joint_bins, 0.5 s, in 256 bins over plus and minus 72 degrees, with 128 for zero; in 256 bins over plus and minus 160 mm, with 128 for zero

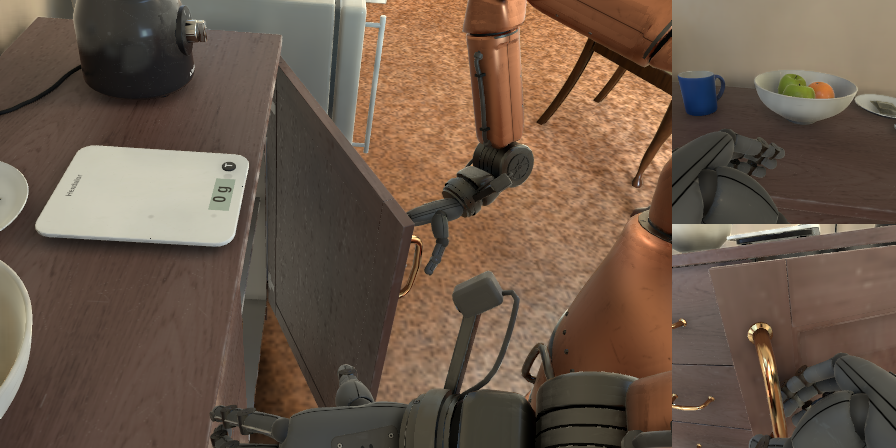R joints 47 60 -17 126 -75 -69 45, 317 -260 239, 25 78 -58, 95 -30 0, 27, tips 13 19 104, 18 58 105, 4 59 105, -11 59 102. L joints 7 31 4 127 -23 -33 50, 526 81 464, 28 -74 -62, -94 -34 -2, 81, tips 13 10 103, 18 -89 104, 3 -89 105, -11 -90 102. Torso joints 35. Camera 545 310 845, -13 -73 -67, -99 11 7

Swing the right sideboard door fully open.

130 125 126 127 123 128 132 82 128 128 128 128 128 128 128 128 128 128 128 128 128 128 128 128 128 128 128 255 128 128 128 128 128 128 128 128 128 128 128 128 128
